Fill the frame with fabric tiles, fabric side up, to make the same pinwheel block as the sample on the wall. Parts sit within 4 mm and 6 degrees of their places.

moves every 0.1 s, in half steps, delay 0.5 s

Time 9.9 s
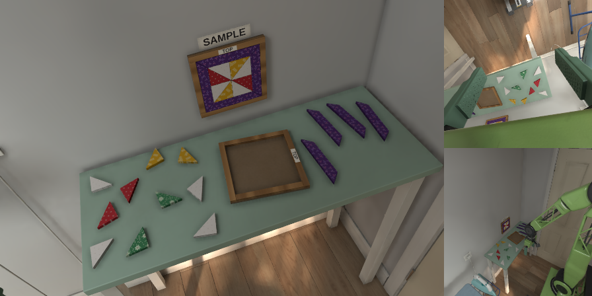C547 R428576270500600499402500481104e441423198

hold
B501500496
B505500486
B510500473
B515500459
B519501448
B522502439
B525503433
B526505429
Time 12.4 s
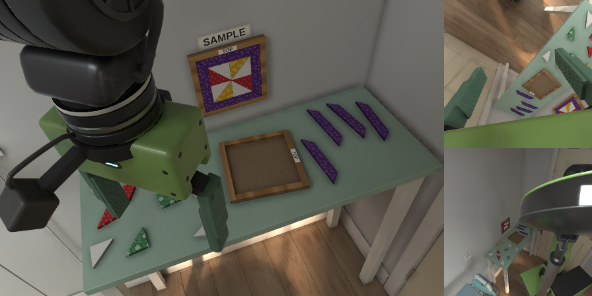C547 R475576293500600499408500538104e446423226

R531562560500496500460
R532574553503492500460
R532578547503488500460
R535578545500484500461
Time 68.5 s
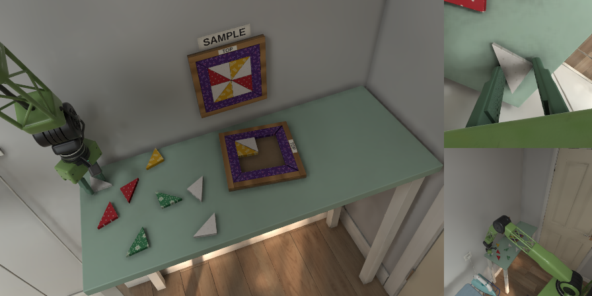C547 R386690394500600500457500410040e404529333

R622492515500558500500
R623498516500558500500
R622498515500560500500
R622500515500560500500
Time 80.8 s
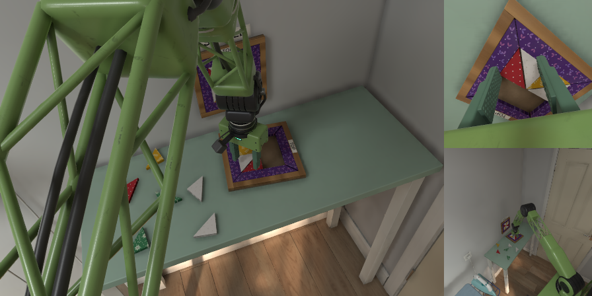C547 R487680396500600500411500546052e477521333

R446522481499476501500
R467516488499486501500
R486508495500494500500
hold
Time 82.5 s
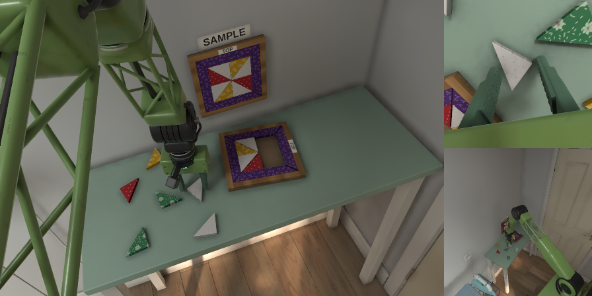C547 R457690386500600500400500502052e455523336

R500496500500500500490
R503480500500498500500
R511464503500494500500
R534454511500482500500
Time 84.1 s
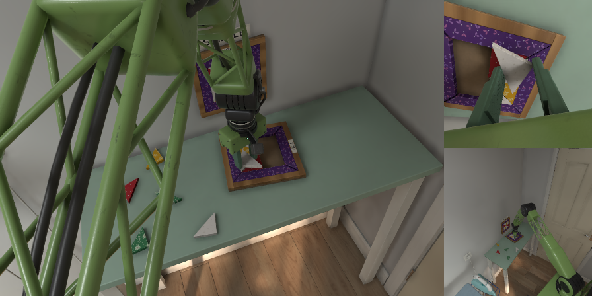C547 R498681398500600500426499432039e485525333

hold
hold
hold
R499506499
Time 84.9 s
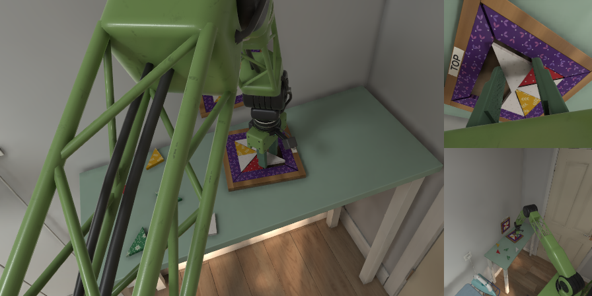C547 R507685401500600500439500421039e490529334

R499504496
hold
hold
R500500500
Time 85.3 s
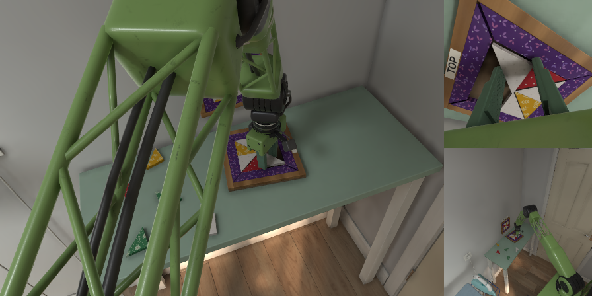C547 R507687401500600500439500421039e490531335

hold
R500500500500500500510
R500500500500500500505
hold
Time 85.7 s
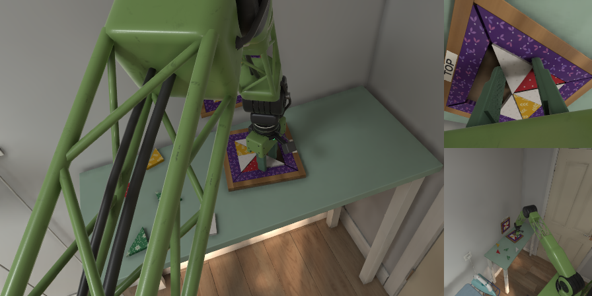C547 R507688401500600500439500421039e490531335

hold
R500498500
R497482500
R490466499500502500508
R466458495500510500500
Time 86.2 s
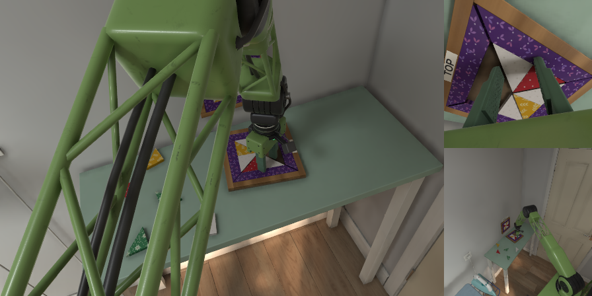C547 R507688401500600500439500421045e490531335

R440462493500518500500
R414472489500528500500
R394482486500534500500
R385490487500536500500
R384498485499538501500
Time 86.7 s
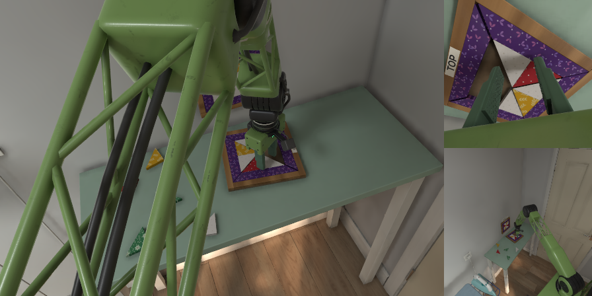C547 R505683400500600500437500422051e487526333

R385500487499538501500
R385500487500536500500
R384498485500536500500
R385500484499536501500
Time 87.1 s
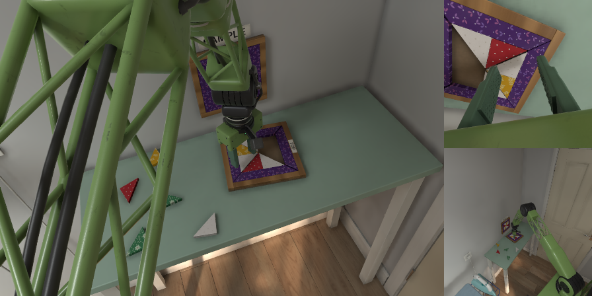C547 R484677398500600501422501438053e472519333

R385500487499536501500
R384502485500536500500
R384508485500538500500
R387512485500536500500
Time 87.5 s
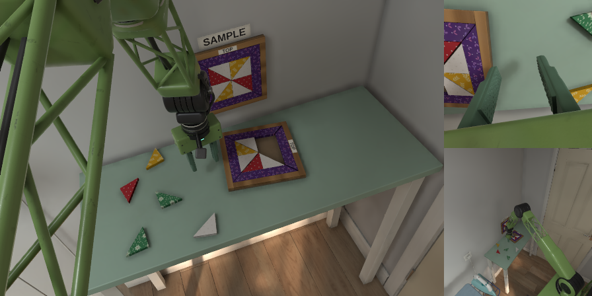C547 R458677395500600500407500463053e454516333

R401522488500532500500
R416528489501526501500
R443526493500518503500
R466520495499512501500
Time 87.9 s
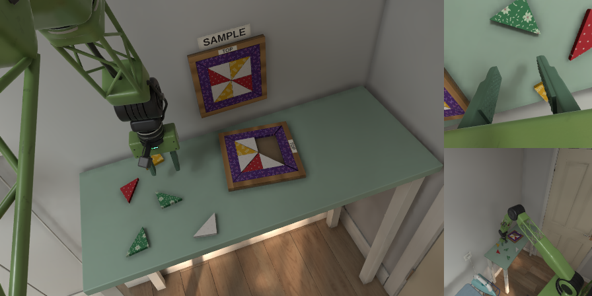C547 R432677392500600500400500491053e435516332

R484512499
hold
hold
hold
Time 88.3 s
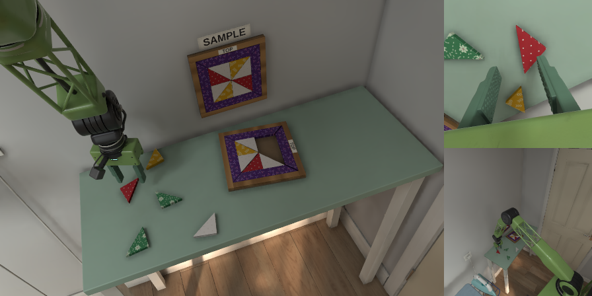C547 R412683389500600500401500514053e421520332

R500518500
R500532500
R500530500
R500516500500500500460
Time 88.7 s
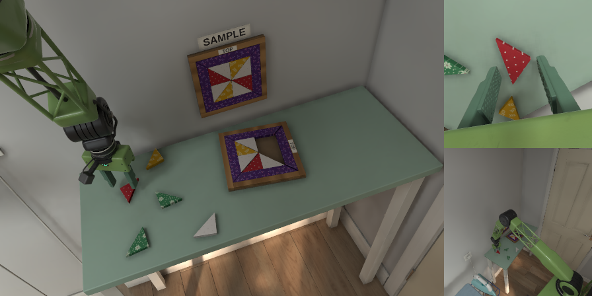C547 R409685389500600500401500517053e420521333

R500508500500500500460
R500504500500500500460
R500500500500500500490
R500500500500500500490
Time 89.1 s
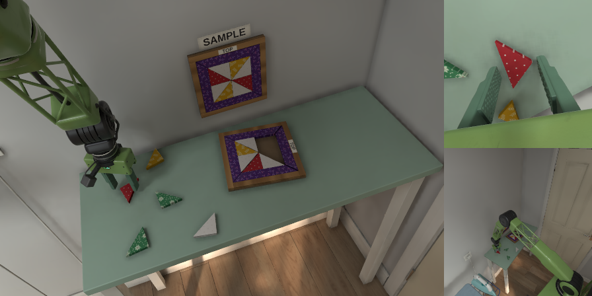C547 R409689389500600500401500517053e420525335

R500500500500500500490
R500496500
R504478501
R510460504500502500500
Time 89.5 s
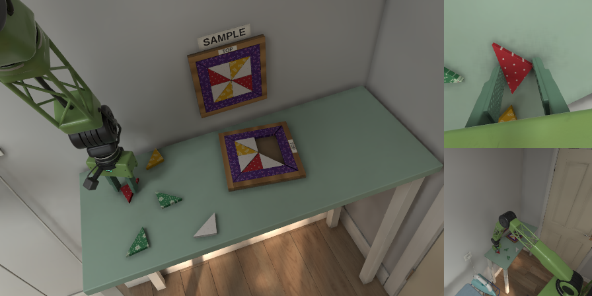C547 R409691389500600500401500517040e419526335

R531450511500506500500
R556450520500508500500
R583462530500512500500
R600478538500514500500
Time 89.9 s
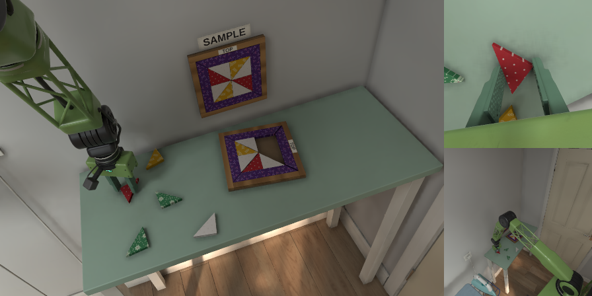C547 R409690389500600500401500517040e420524334

R608492540500516500500
R611498540500516500500
R608500540501516499500
R608500540501516499500
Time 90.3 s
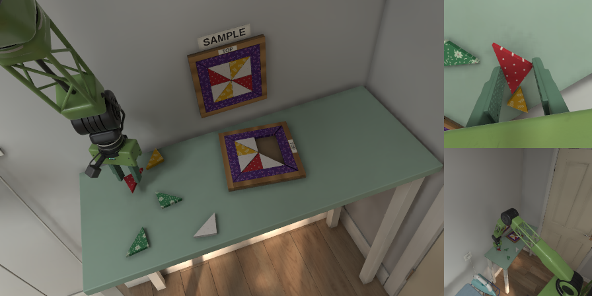C547 R418679392500600500402500522040e429518333

R610500539500516500500
R611500540500516500500
R610502542501516499500
R608502540501516499500
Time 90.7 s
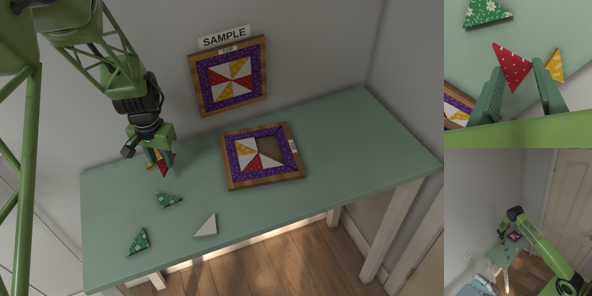C547 R442677401500600499406500534040e447520335

R610506539500516500500
R608510540500516500500
R598518536501514499500
R583526530501512499500
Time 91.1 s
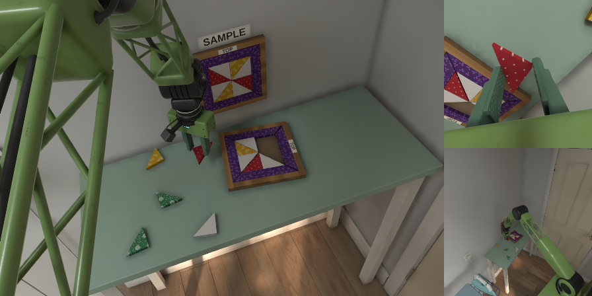C547 R467677410500600500411500545040e464526337

R561526523501508499500
R543522516501506499500
R521514507500504500500
R509508503
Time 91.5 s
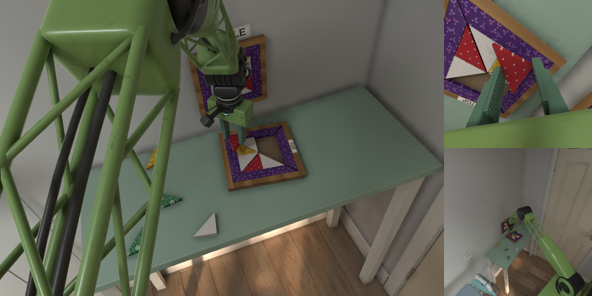C547 R491679419500600499417500556040e479535339

R504504501
hold
hold
hold
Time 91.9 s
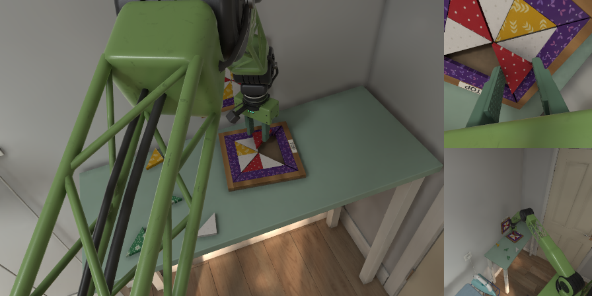C547 R503684423500600500421500561040e485543340

R499504501
R500510500
R499514499
R499512499
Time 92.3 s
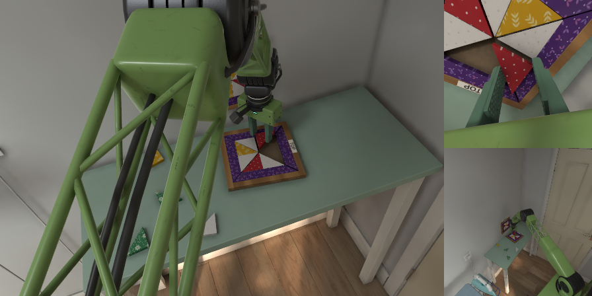C547 R504685423500600500421500561040e486544340

R499508501
R497504503
R497502503
hold
hold
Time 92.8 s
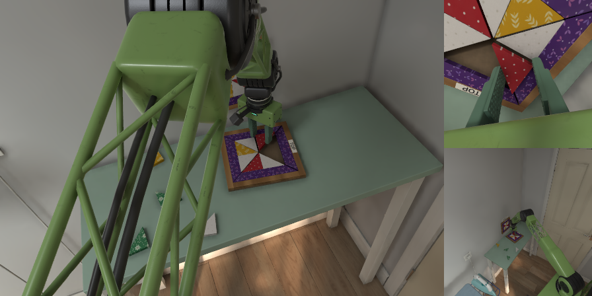C547 R504687423500600500421500561040e486545341

R500502500500500500510
R500502500500500500505
R500500500
hold
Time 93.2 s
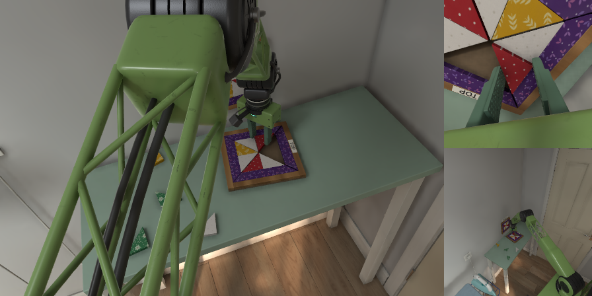C547 R503688424500600500421500561040e485546341

hold
hold
R500490500
R496474499
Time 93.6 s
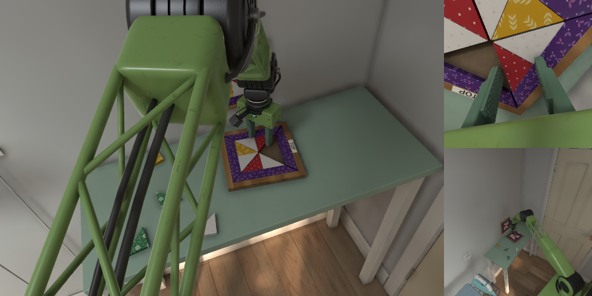C547 R504688424500600500421500561047e485546341

R477462498501496499507
R452460495500492500500
R422466492500488500500
R398478488500482500500
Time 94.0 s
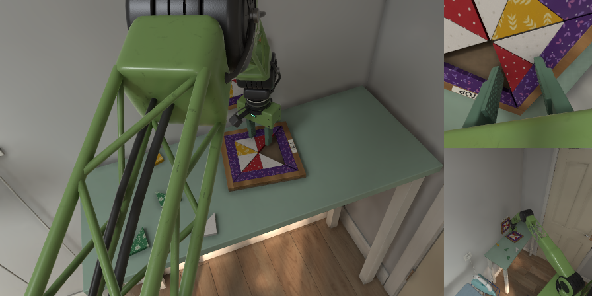C547 R503687424500600500421500561045e485545341

R381486485500480500500
R375496485500480500500
R377498487500480500500
R378498485499480501500
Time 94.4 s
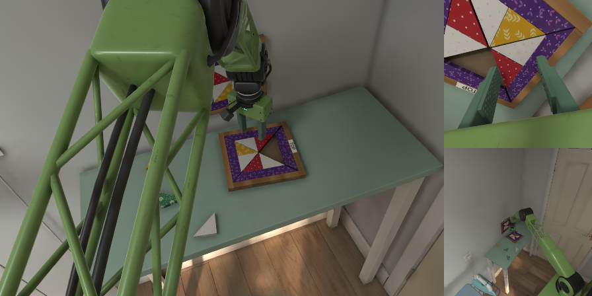C547 R493679422500600500417500556052e478537340

R377504484499480501500
R378510485500480500500
R385516487500482500500
R402524489500484500500
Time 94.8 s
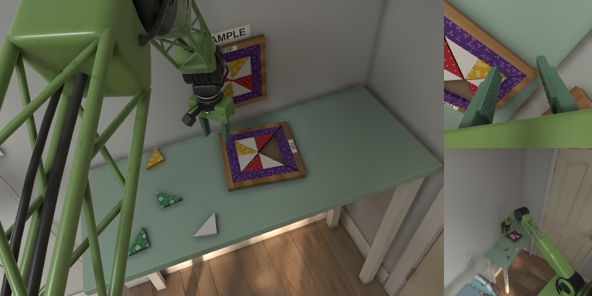C547 R466677420500600501410500543052e461531339

R428528491500488500500
R450526494499492501500
R473516496
R492506500501498501500
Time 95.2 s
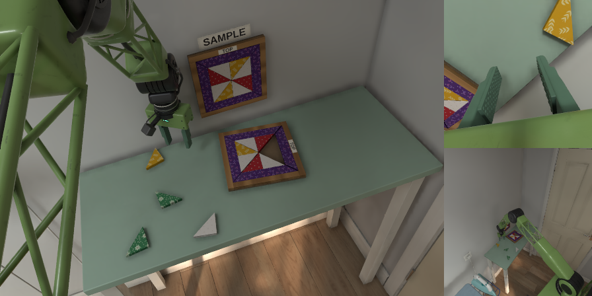C547 R439679416500600500404500529052e443530339

R500500500
R500500500500500500500
R500500500
hold
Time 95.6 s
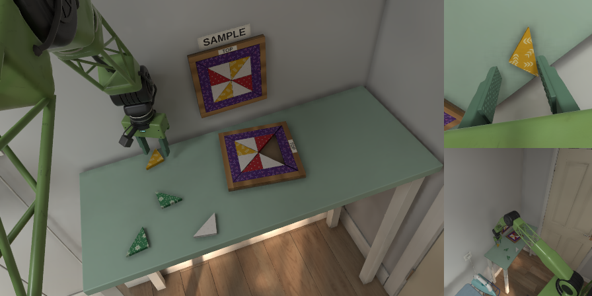C547 R427685415500600500403500522052e435534340

R500508500
R499526501
R499532501
R500524500
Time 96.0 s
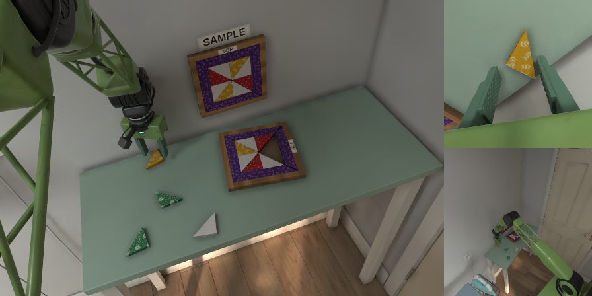C547 R427685415500600500402500522052e434534340

R499512499500500500460
R500504500500500500460
R500500500500500500460
R501500499500500500460
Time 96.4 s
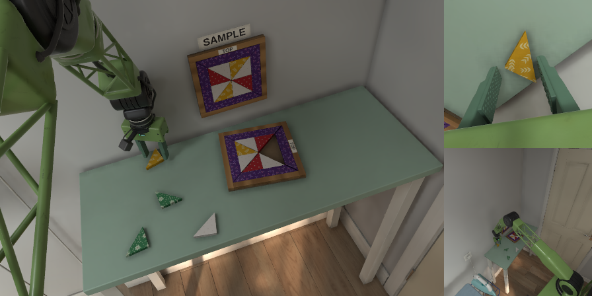C547 R427689415500600500402500522052e434537342

hold
R500500500
R501488501
R506466500500498500500
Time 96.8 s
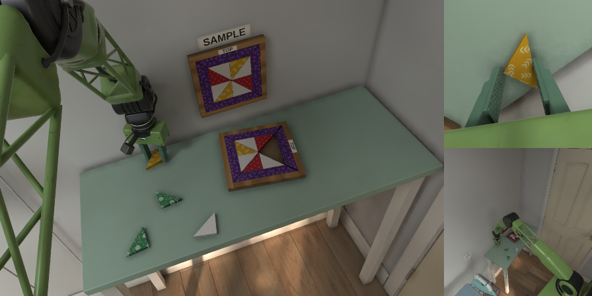C547 R427691415500600500402500522041e434538342

R521452498500492500500
R542448496500484500500
R571458496500474500500
R596470495500464500500
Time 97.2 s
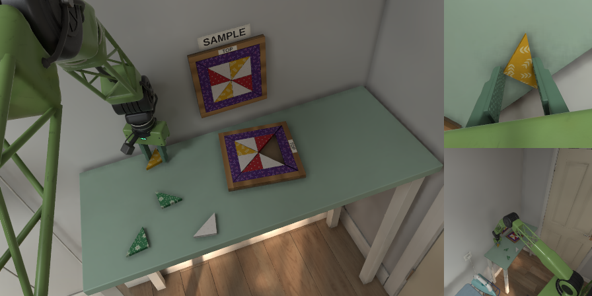C547 R427690415500600500402500522040e434538342

R612486494500458500500
R616494495499458499500
R614498494499458499500
R613502495500456500500
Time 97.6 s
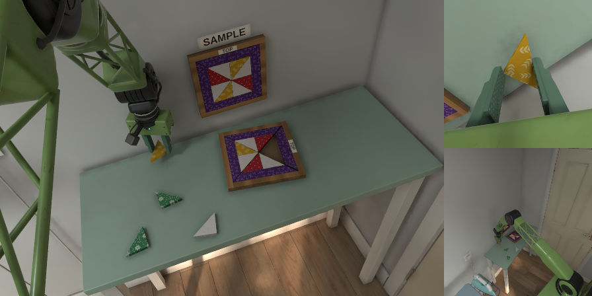C547 R437679414500600500400500509040e441529339

R614500494500456500500
R614500494500458500500
R613502495501458499500
R614508494501456499500
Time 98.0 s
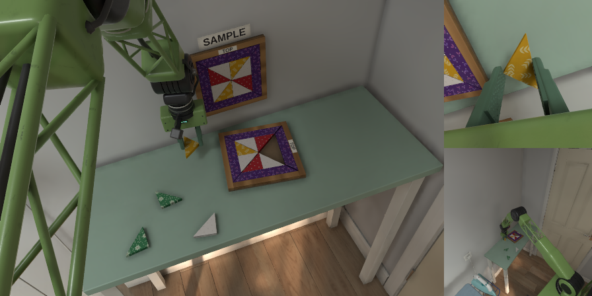C547 R462677413500600500403500477040e458526338

R606514494499458499500
R596522495499464499500
R576526496500472500500
R554526496500480500500
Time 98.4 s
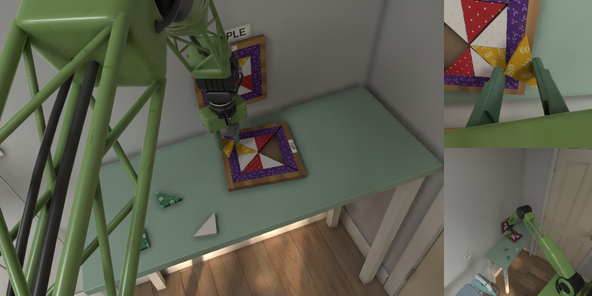C547 R487678411500600500416500446040e475527336

R532520498501488499500
R516510501501494499500
R506504500
hold
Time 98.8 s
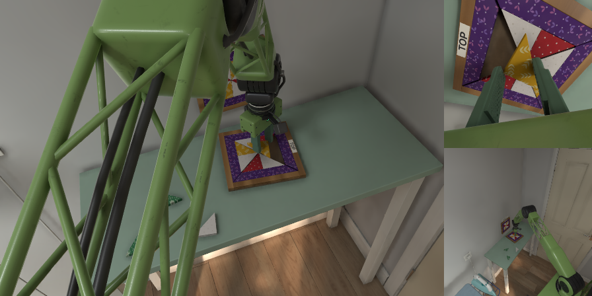C547 R508682410500600500434499425040e490533336

hold
hold
R499506499
R499512499500498500500
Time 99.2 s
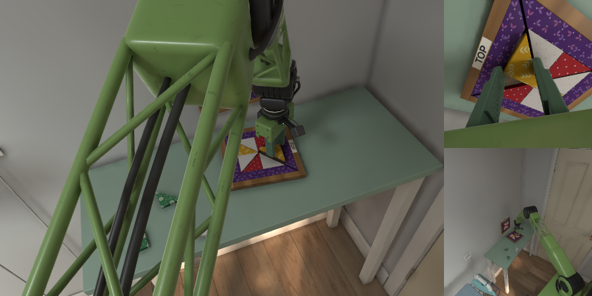C547 R513685410500600500439500421040e493535336

R499514499
R500510500
R501506499
R503504497
hold
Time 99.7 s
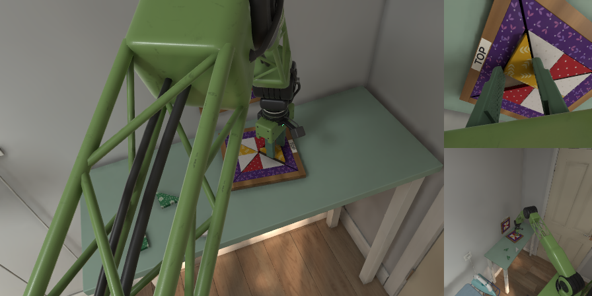C547 R513686410500600500439500421040e493536336

hold
R499500499
hold
R500500500500500500510
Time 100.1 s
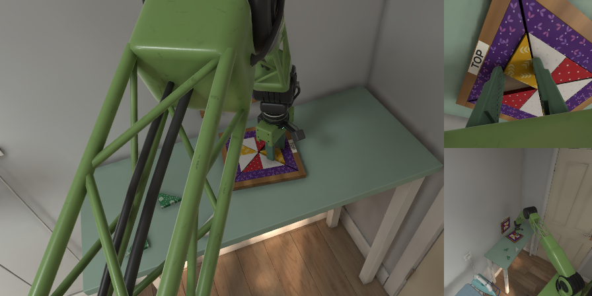C547 R513688409500600500439500421040e493537336

R500500500500500500505
hold
hold
R500498500
R499484499500498500500
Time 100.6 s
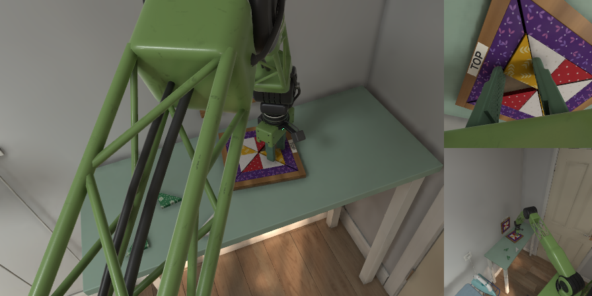C547 R513688409500600500439500421040e493537336

R494468492500494500507
R480460475500480500500
R464462457500464500500
R445472436500448500500
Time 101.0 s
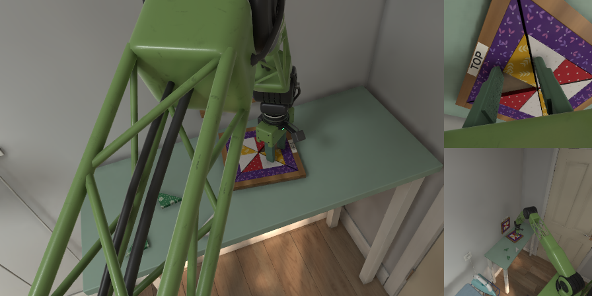C547 R513688409500600500439500421045e493537336

R432482418500436500500
R428492411499430501500
R428496411497428500500
R426500412499428499500
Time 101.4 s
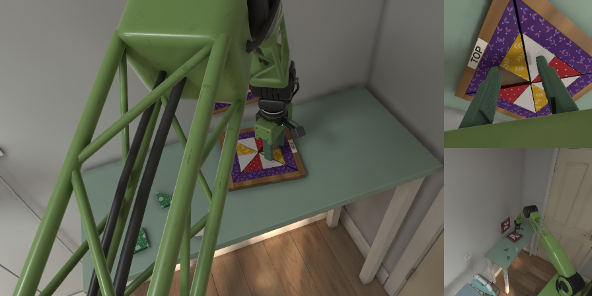C547 R510681405500600500449500414052e490527333

R426502412500430500500
R428506411499430501500
R430512414497430500500
R436518425499438499500
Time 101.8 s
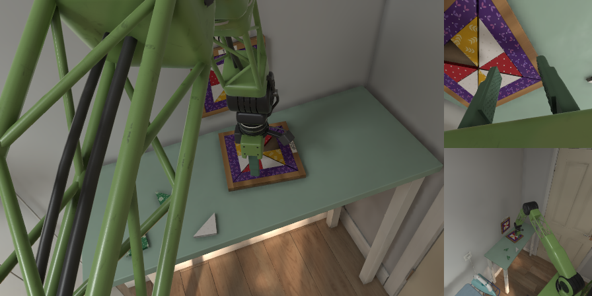C547 R495678387500600501496501400052e481514329

R446524437500450500500
R462526455499464501500
R478522474499478501500
R490512487499490501500
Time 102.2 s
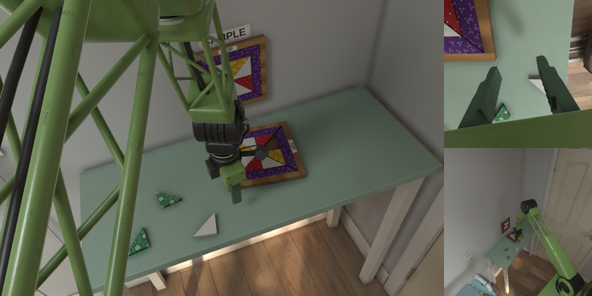C547 R479679367500600501549500413052e471507327

hold
R500500500
hold
R500504500
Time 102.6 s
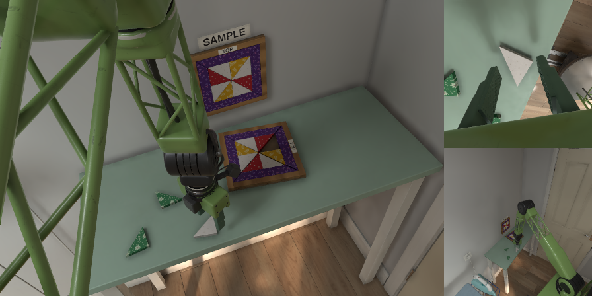C547 R468684355500600500576500435052e465509328

R501516501
R503528503
R503528500
R501518499501500499460
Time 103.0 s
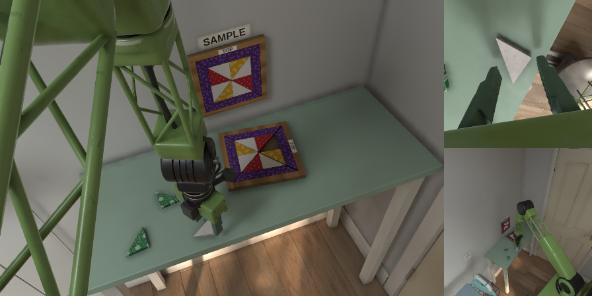C547 R467685354500600500577500437052e465509328

R500508500501500499460
R499502501500500500460
R500500500500500500460
R500500500500500500490
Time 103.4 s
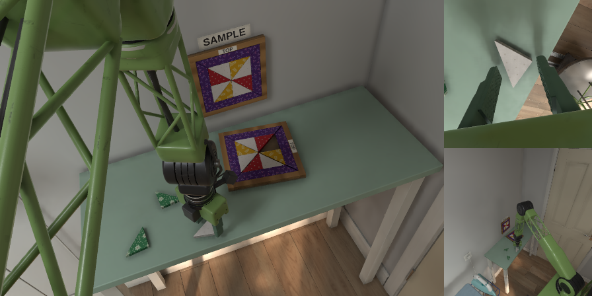C547 R468689355499600500577500436052e466513331

R500500500500500500490
R500496500500500500490
R503478503
R506460508
